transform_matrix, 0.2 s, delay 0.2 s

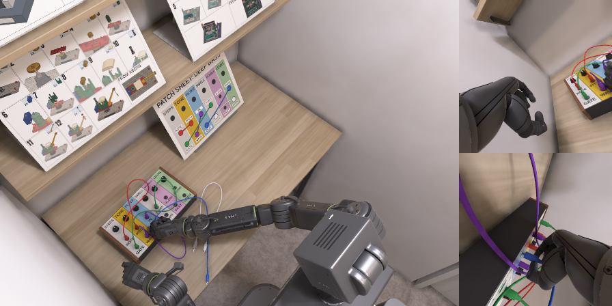R 616 71 883, 93 -6 -37, 6 100 0, 0, tips 14 29 89, 16 47 91, 6 36 56, -8 34 50, -18 33 45. L 495 244 1006, 33 9 -94, -91 -25 -34, 12, tips 14 -22 90, 14 -57 92, 5 -37 62, -8 -34 55, -18 -33 50. Base. Camera 154 285 2187, 30 -41 -86, -75 -66 6
right matrix: -0.371 0.062 0.927 0.616 0.024 0.998 -0.058 0.071 -0.928 0.001 -0.371 0.883; gripper: 0.000; thumb: 0.014 0.029 0.089; index: 0.016 0.047 0.091; middle: 0.006 0.036 0.056; ring: -0.008 0.034 0.050; little: -0.018 0.033 0.045
left matrix: 0.262 -0.907 0.329 0.495 -0.965 -0.247 0.086 0.244 0.003 -0.340 -0.940 1.006; gripper: 0.012; thumb: 0.014 -0.022 0.090; index: 0.014 -0.057 0.092; middle: 0.005 -0.037 0.062; ring: -0.008 -0.034 0.055; little: -0.018 -0.033 0.050
base: 0.000 0.000 0.000

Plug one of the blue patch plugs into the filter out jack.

right matrix: -0.371 0.063 0.927 0.616 0.024 0.998 -0.058 0.069 -0.929 0.000 -0.371 0.879; thumb: 0.017 0.047 0.079; index: 0.020 0.029 0.079; middle: 0.006 0.036 0.053; ring: -0.008 0.034 0.049; little: -0.018 0.033 0.044
left matrix: 0.262 -0.907 0.329 0.495 -0.965 -0.247 0.087 0.244 0.003 -0.340 -0.940 1.006; thumb: 0.014 -0.022 0.091
